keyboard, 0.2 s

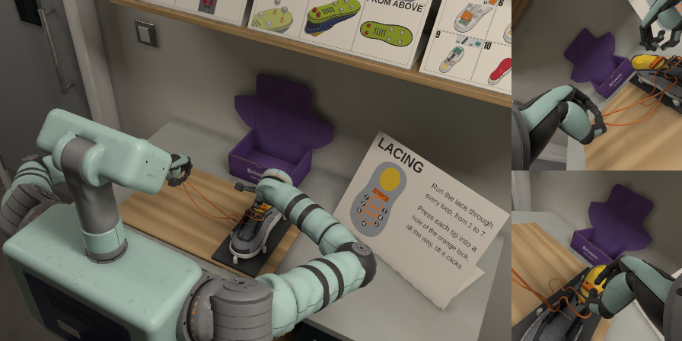R 9 996 1020, -31 94 12, 31 -1 95, 3, tips 15 28 90, 15 51 92, 5 36 62. L -194 941 1048, 7 99 13, -49 15 -86, 0, tips 15 -34 91, 16 -43 93, 5 -38 52. Base. Camera 1150, 0 65 76, 100 0 0

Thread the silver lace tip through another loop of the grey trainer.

R> r1 s1 k1 e1 L> a2 r8
